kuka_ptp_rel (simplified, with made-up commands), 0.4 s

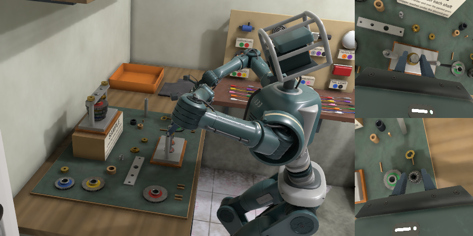R joints 108 65 -113 128 -119 63 64, 468 -238 77, 56 7 -82, 13 -99 1, 38. L joints 113 27 -103 124 -108 85 105, 436 74 132, 55 7 -83, 13 -99 0, 33. Torso joints 284. Base. Camera 134 1255 825, 20 -86 -46, -96 -27 8

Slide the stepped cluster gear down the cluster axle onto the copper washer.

R: PTP_REL {A1 -2.61, A2 -0.55, A3 -0.77, A4 -0.42, A5 -3.11, A6 -1.30, A7 1.58}
L: PTP_REL {A1 -4.97, A2 -1.59, A3 -5.68, A4 0.59, A5 -8.19, A6 -2.73, A7 4.83}
L: GRIP(0.0)
